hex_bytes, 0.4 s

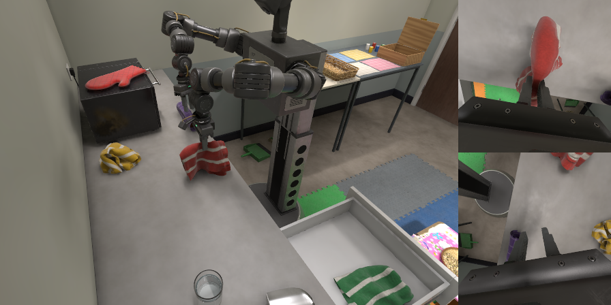R -191 648 1147, 9 98 -19, -58 -11 -81, 30. L -101 672 879, 0 100 1, -42 -1 91, 12. Camera 1739, 0 63 78, 100 0 0

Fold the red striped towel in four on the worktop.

800800800800800800BA67D67CA6F37CB805797EEC
